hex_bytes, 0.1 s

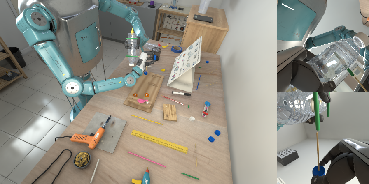R 123 444 729, 79 17 59, -5 -94 34, 15, tips 15 24 125, 15 65 126, 6 44 66. L -4 407 766, 19 -29 -94, 98 7 18, 23, tips 20 -27 124, 21 -66 125, 4 -63 124. Base. Camera 1471, 5 72 70, 100 -7 0

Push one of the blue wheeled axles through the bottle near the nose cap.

8147FB7DE800800800FE8800800800800800800800800800800800800800800800EC6800800800800800800800800800800800800
